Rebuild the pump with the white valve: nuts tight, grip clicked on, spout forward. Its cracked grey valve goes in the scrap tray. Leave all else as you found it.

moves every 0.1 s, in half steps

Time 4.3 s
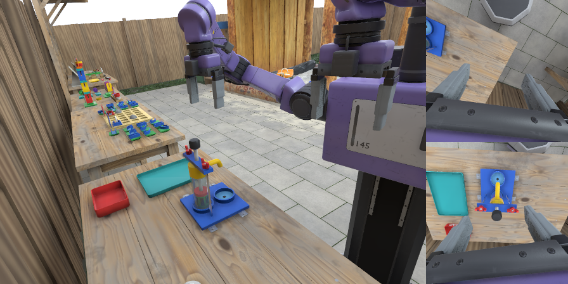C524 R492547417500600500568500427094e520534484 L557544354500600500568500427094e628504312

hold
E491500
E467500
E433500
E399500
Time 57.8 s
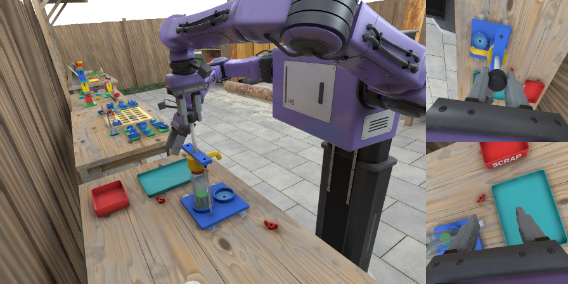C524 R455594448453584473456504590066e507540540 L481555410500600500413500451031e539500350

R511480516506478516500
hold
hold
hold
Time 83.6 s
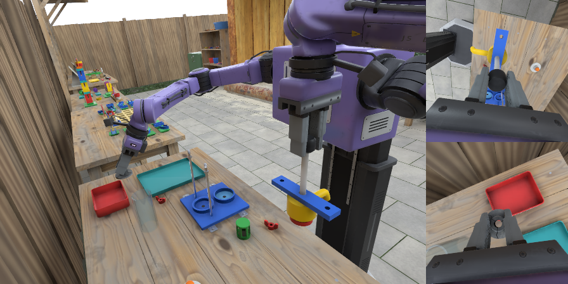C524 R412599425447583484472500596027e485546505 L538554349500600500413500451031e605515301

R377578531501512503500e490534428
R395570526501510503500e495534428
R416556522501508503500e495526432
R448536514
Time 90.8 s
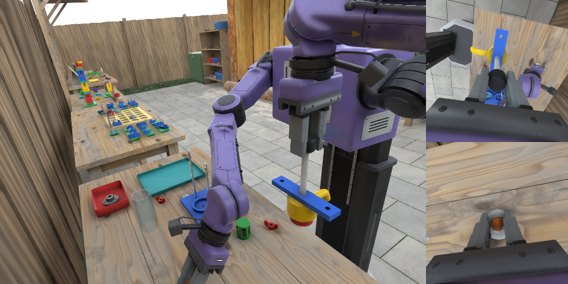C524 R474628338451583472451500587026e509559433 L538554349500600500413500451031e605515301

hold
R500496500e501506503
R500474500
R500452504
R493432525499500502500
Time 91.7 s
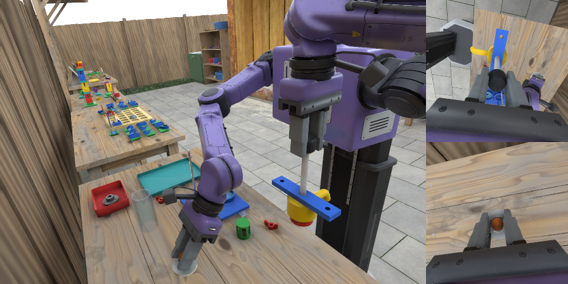C524 R470614348450581471451500587026e495554447 L538554349500600500413500451031e605515301

R457438632498500504500e427468634
R459440633498500504500e442470636
R458440634498500505500e454468637
R456440634e467468639
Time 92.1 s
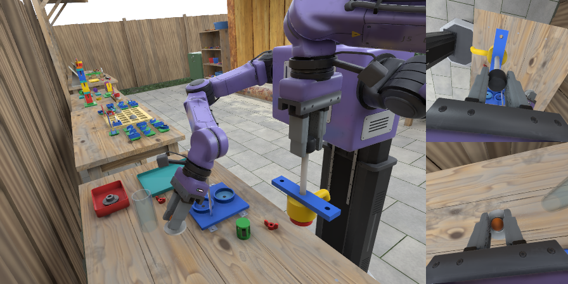C524 R463604369448580470450501587026e485549468 L538554349500600500413500451031e605515301

R460442635498500504500e479466637
R473444635498502504500e490468636
R495450634498500505500e502470634
R536462621e510480620
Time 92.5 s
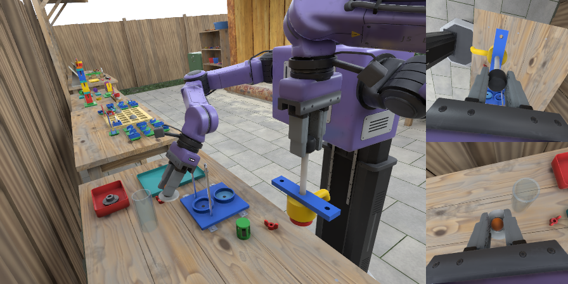C524 R459595390446578468451501587026e482544490 L538554349500600500413500451031e605515301

R575478608499500506500e515490599
R599506588e515504575
R604534572500502504500e514518552
R582568552499502502500e513534530
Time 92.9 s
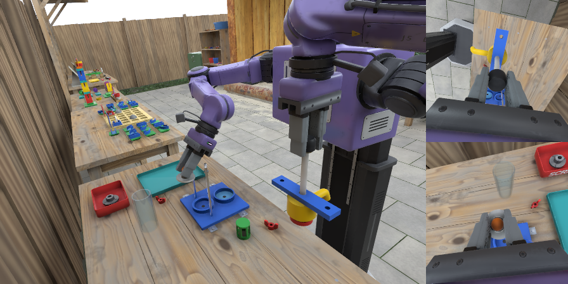C524 R471594405443576468450500587026e484544504 L538554349500600500413500451031e605515301

R555594533e511546514
R530610516e510554502
R515614506
R505600502
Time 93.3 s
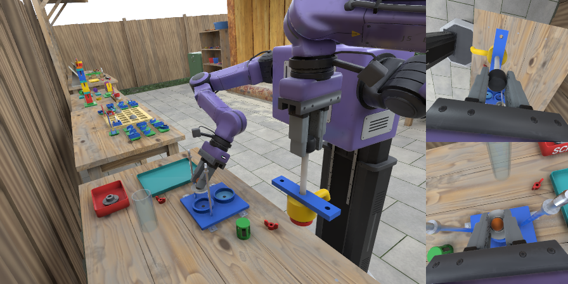C524 R478610409443576468451500587026e486551506 L538554349500600500413500451031e605515301

R504578502
R501548503
hold
hold
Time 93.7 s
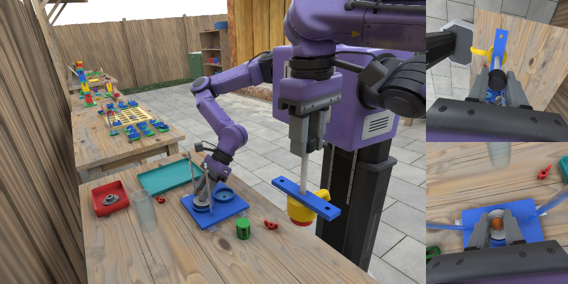C524 R478620409443576468451500587026e487555504 L538554349500600500413500451031e605515301

hold
hold
R500500500
R501504498
R501508498
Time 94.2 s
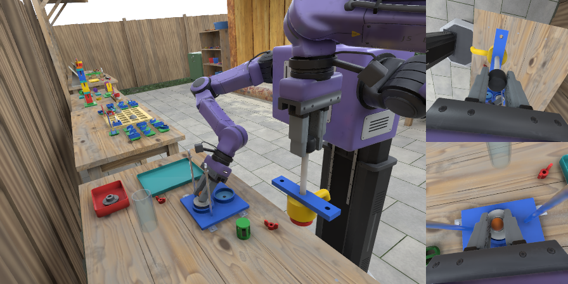C524 R478621409443576468451500587026e487555504 L538554349500600500413500451031e605515301

R503512499
R503514499
R502514501
R502512501502500496500
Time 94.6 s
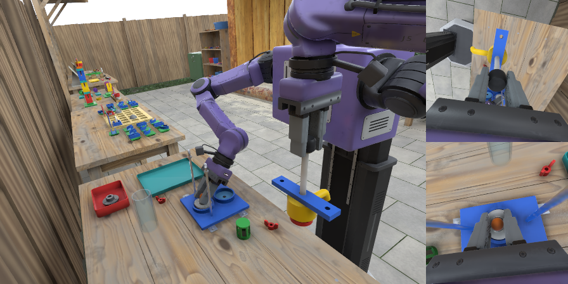C524 R479623409443576468451500587026e487556504 L538554349500600500413500451031e605515301

R500512500506500492500e499502497
R498512499509500484500e498498495
R496514498512500479500
R496512498511500481500
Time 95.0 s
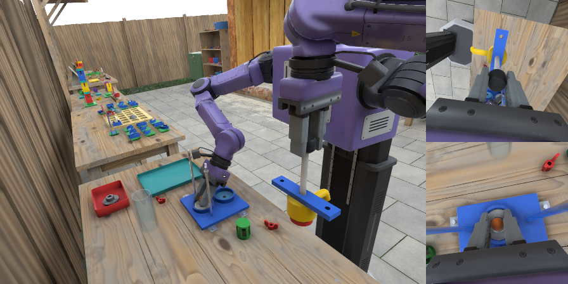C524 R478625409449581472451500587026e487556503 L538554349500600500413500451031e605515301

hold
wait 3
R500500500500500500500
hold
hold
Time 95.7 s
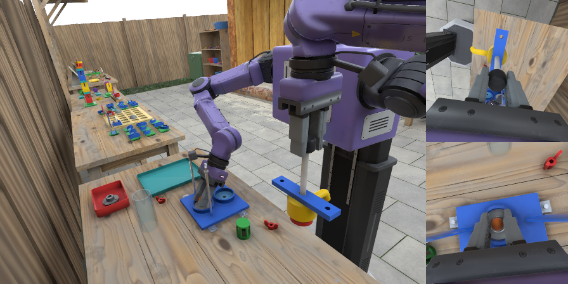C524 R478625409452584473451500587026e486555502 L538554349500600500413500451031e605515301

hold
hold
R500500500500500500513
hold
hold
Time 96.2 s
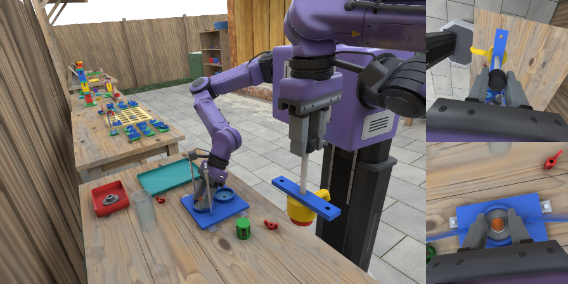C524 R478625409452584473451500587039e486555502 L538554349500600500413500451031e605515301

hold
R500490500
R500470500
R507450503
R521440512
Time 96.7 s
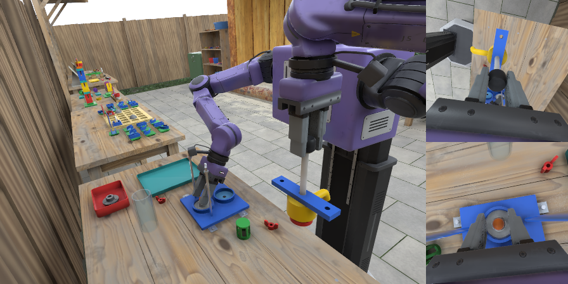C524 R478621409452584473451500587039e486553502 L538554349500600500413500451031e605515301

R544444519e499480517
R575464524e501498512
R593480506e498516479
R594494465499500502500e491526431
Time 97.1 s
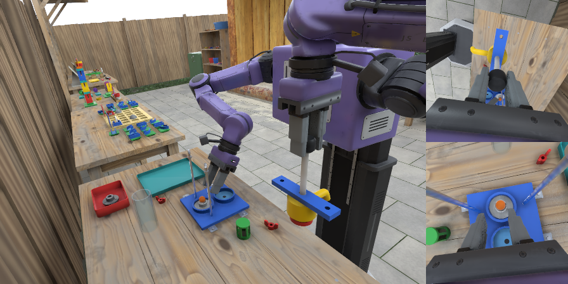C524 R490615411452584473451500587039e486551504 L538554349500600500413500451031e605515301

R581498420499500502513e487526385
R568498390e494528360
R563498377e504526353
R561496376499500502500e516524356
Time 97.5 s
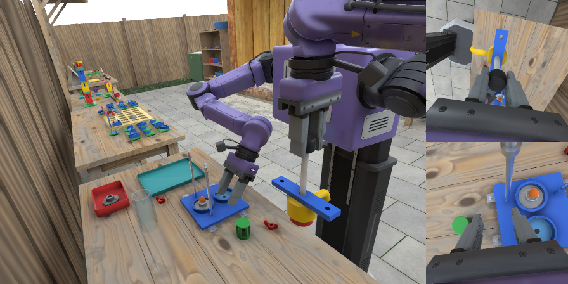C524 R501614395451583473451500587052e484556484 L538554349500600500413500451031e605515301

R557498387e523518370
R547496405e525512395
R533498429e522508426
R520498459
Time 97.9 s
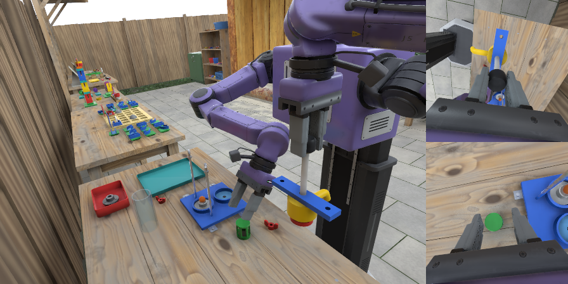C524 R508614380451583473451499587052e488558465 L538554349500600500413500451031e605515301

hold
hold
hold
hold
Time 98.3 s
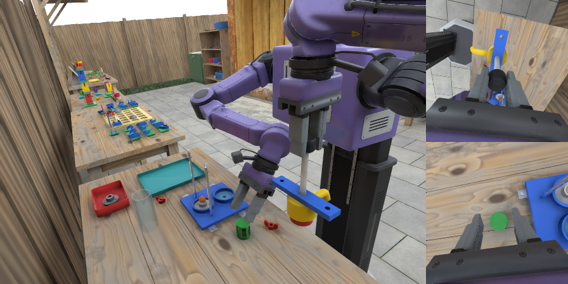C524 R509614379451583473451500587052e489559463 L538554349500600500413500451031e605515301

R499518502
R497534501
R497550501e507522503
R500554500e507524503
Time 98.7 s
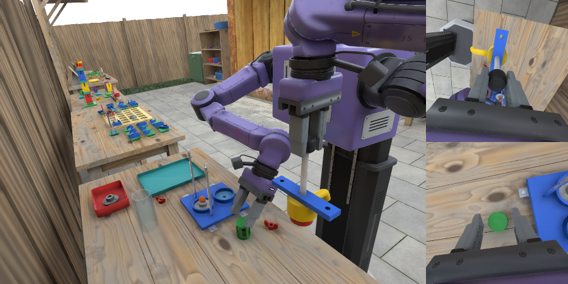C524 R508619379451583473451500587052e489560463 L538554349500600500413500451031e605515301

R502548501e507524503
R502538501e505518502
R500522500
hold
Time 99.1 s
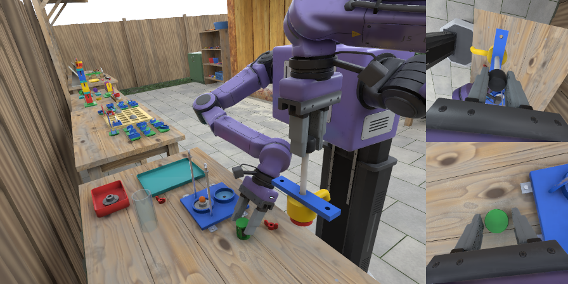C524 R509625379451583473451500587052e491563463 L538554349500600500413500451031e605515301

hold
hold
hold
R500500500500500500460
R500500500500500500460
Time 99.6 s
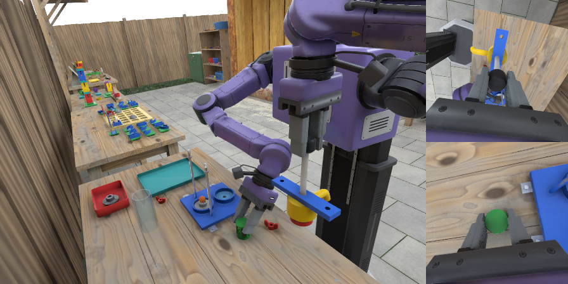C524 R508625379451583473451500587038e491563463 L538554349500600500413500451031e605515301

R500500500500500500462
hold
R502488501
R502466501
R500446500e489478504
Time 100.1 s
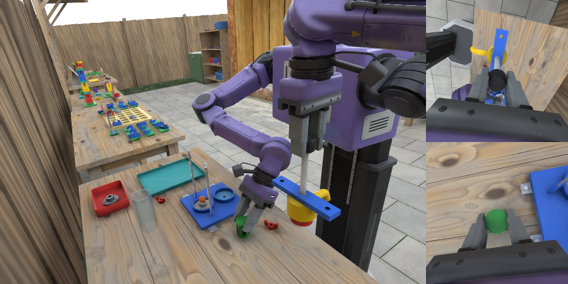C524 R509623379451583473451500587038e490563463 L538554349500600500413500451031e605515301

R499436502e488472503
R499444502e492482503
R499464502e496488500
R500482500e497494501
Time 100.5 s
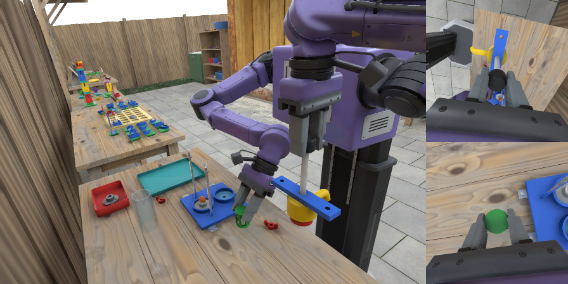C524 R509615379451583473451500587038e489559463 L538554349500600500413500451031e605515301

hold
hold
hold
R492496523497500501500
R483490547497500503500e483492547
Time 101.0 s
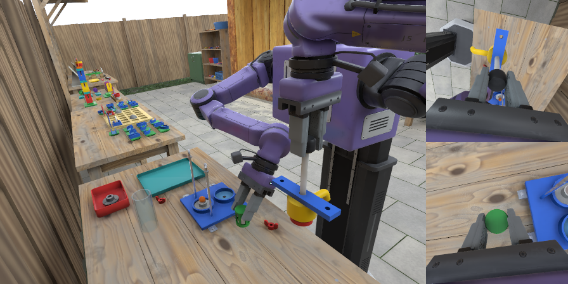C524 R508614379451583472451500587038e489559464 L538554349500600500413500451031e605515301

R469484580496500505500e474484583
R460482605497500507500e475482607
R454478618496500509500e477474626
R454478624496500509500e487472639
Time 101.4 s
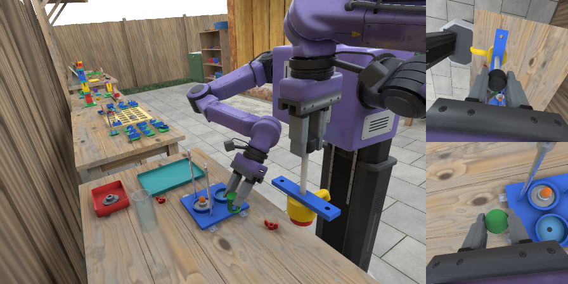C524 R503611393448580470451501587038e485556479 L538554349500600500413500451031e605515301

R451476625496500509500e498468648
R444476617496500509500e511466649
R423480580495500511500e514464622
R406490535495500511500e513472580
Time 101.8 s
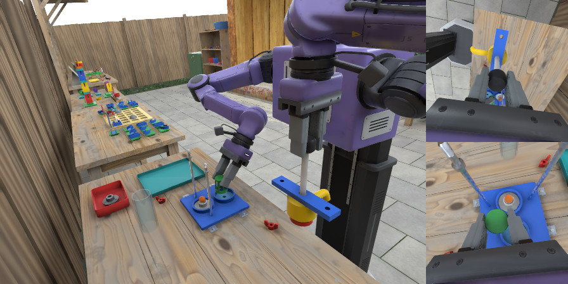C524 R494608412444577468450501587038e485551502 L538554349500600500413500451031e605515301

R407512498496502509500e507490534
R427538481497500507500
R457548483
R480548491
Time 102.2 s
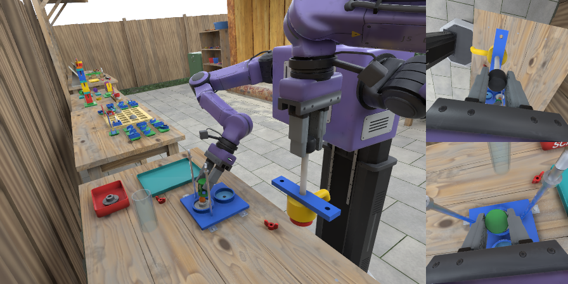C524 R481612411441573467451500587038e486550505 L538554349500600500413500451031e605515301

R495532498
hold
hold
hold
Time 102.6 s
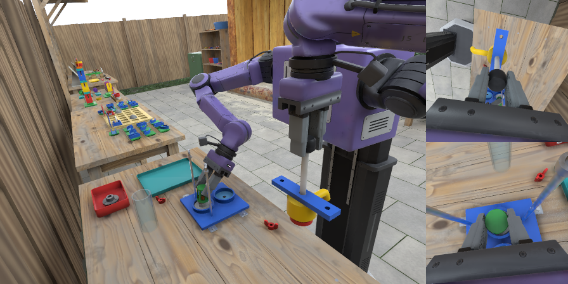C524 R481616410441573466450500587038e486552505 L538554349500600500413500451031e605515301

R500500500
hold
R500502500
R500506500
R498508499
R495508498
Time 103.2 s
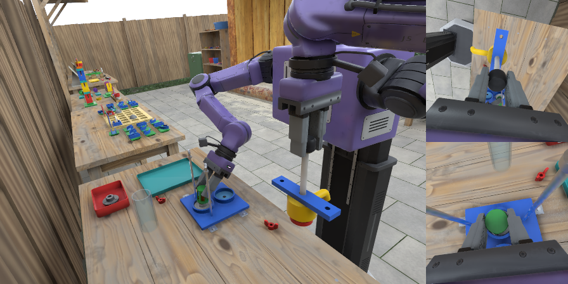C524 R480617410441573466450500587038e486552505 L538554349500600500413500451031e605515301

R493506497502500496500
R493506497507500490500
R495508496510500483500
R495510496512500479500e496490489
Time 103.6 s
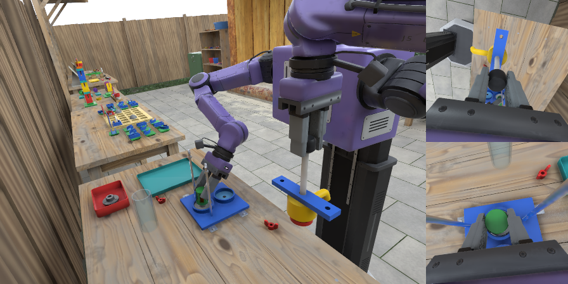C524 R480618410445578469450500587038e485551504 L538554349500600500413500451031e605515301

R497514497511500481500e498496490
R498516499
R500516500
R501512503
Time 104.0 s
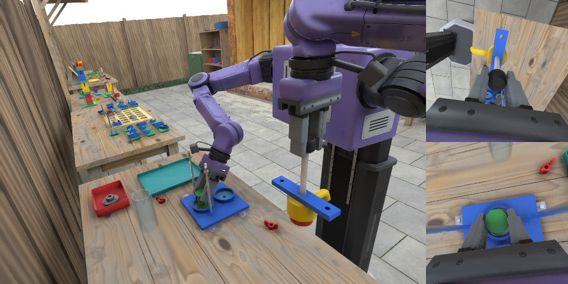C524 R479620409451582472450500587038e485550503 L538554349500600500413500451031e605515301

R501508503
hold
R500502500
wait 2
R500502500500500500514
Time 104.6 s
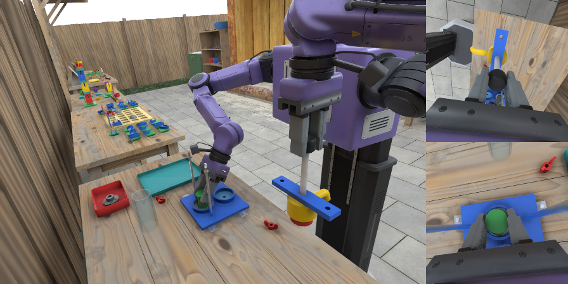C524 R479621409451582472450500587038e485551502 L538554349500600500413500451031e605515301

hold
hold
hold
R500486500
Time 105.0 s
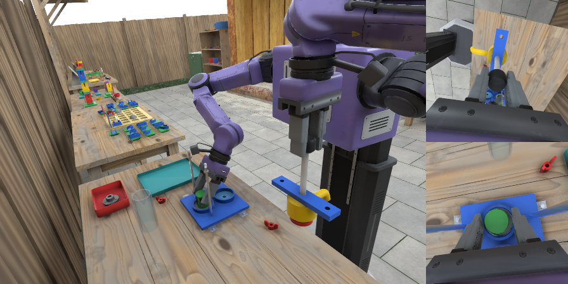C524 R479621409451582472450500587052e485551502 L538554349500600500413500451031e605515301

R500462500
R500430500e496468509
R500400500e496458514
R500382500
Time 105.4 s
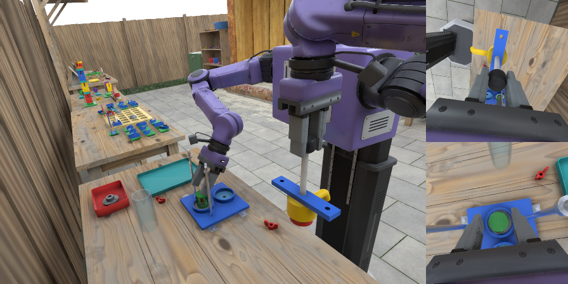C524 R479610409451582472450500587052e485547504 L538554349500600500413500451031e605515301

R500372500
R500368500e498434510
R500368500e501434507 Le500500500
R498368499501502498514e501436507
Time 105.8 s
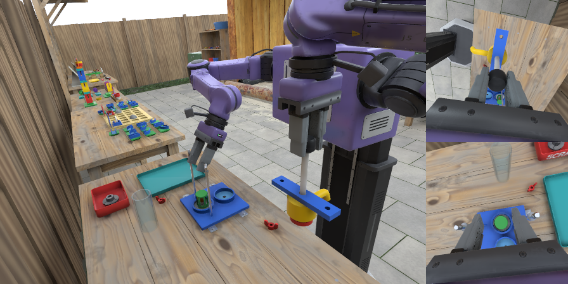C524 R479589409451582472450500587054e484537506 L538554349500600500413500451031e605515301

R495370498e503434503
R477376492e504440502
R451392483500500500500e503452493
R421420471e499474482
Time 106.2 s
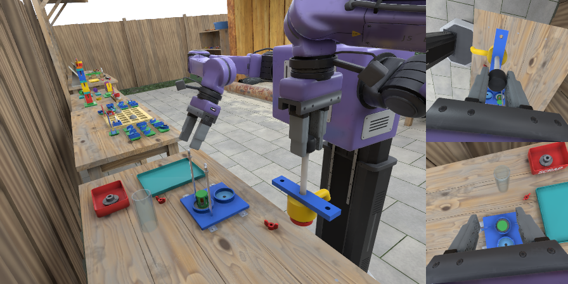C524 R475570408451583472451500587066e485527506 L538554349500600500413500451031e605515301

R394454462e494494473
R381494458e490514467
R379528457e488534464
R390562462e489546467
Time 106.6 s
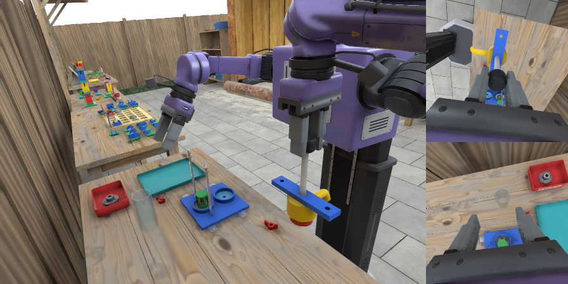C524 R457569401452583472451500587066e484528501 L538554349500600500413500451031e605515301

R405590469e489554465
R418610472e492560468 Le500500500
R428618475e495560472
R437612479e497556468
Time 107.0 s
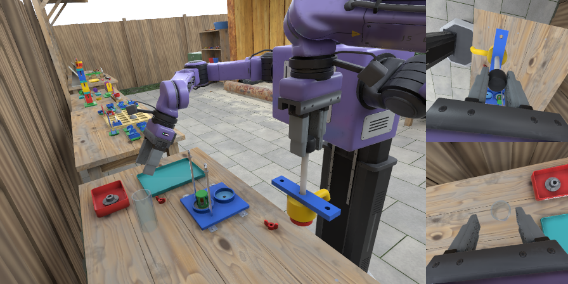C524 R443585397452583472451500587066e482536496 L538554349500600500413500451031e605515301

R451596483e499546473
R465568489e500534480
R481542494
hold
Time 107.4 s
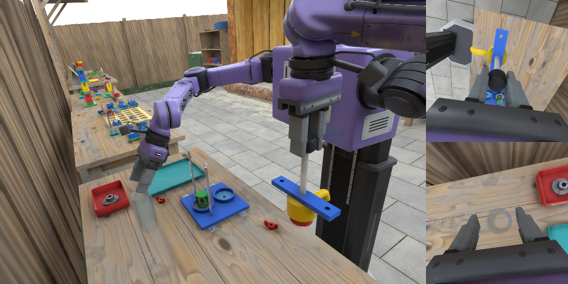C524 R438595395451583472451500587066e482542492 L538554349500600500413500451031e605515301

hold
hold
hold
R502516501
R502534501
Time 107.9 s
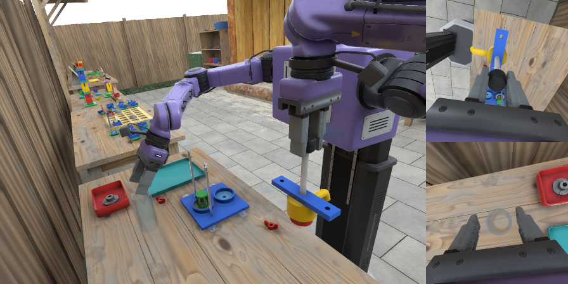C524 R438596395451583472451500587066e482543492 L538554349500600500413500451031e605515301

R502550501
R500554500
R500548500e502522495
R500538500e503522497
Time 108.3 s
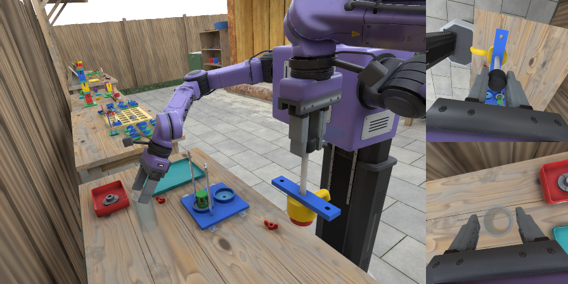C524 R438604395451583472451500587066e482545491 L538554349500600500413500451031e605515301

R500522500
hold
hold
hold
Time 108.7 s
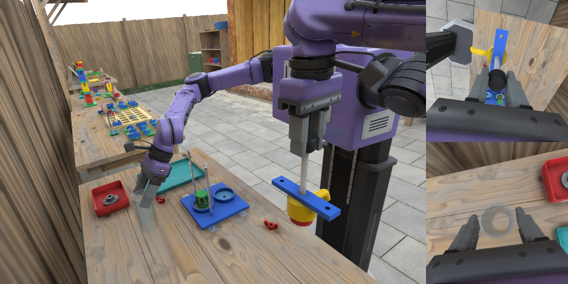C524 R438607394451583472451500587066e483547491 L538554349500600500413500451031e605515301

hold
R500500500500500500460
R500500500500500500460
R500500500500500500490
R500500500500500500490
R500488500500500500490
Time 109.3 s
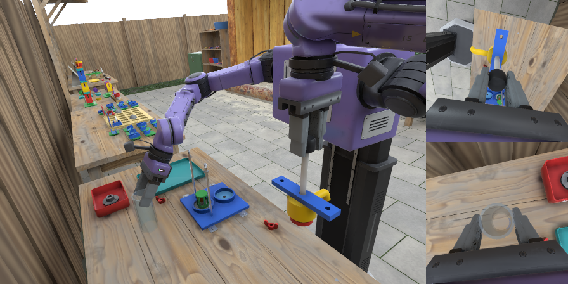C524 R438607394451583472451500587055e483547491 L538554349500600500413500451031e605515301

R502466501
R499444502
R502432501e497472507
R502442501
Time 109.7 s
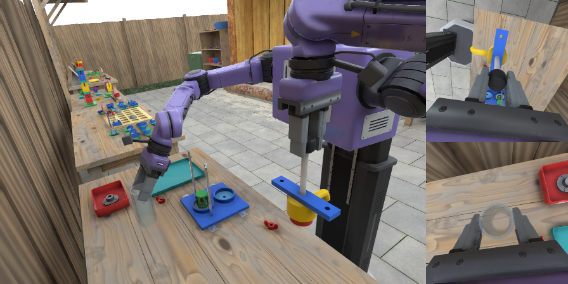C524 R438601395451583472451500587055e482544491 L538554349500600500413500451031e605515301

hold
R500482500
hold
hold
